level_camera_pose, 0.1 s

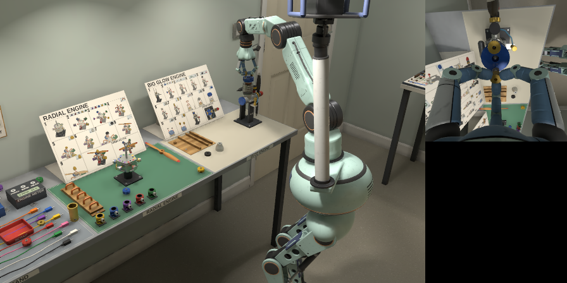R 182 792 2174, 5 100 6, 21 5 -98, 14, tips 0 -15 132, 13 8 132, -13 8 132. Base. Camera 1871, 1 48 88, 100 -2 0
R545698794505600506521505402014t500500500i500500500m500500500 B500500500

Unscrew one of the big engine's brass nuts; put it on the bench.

R545693792505600506520505402012t500523480i473483470m528482467
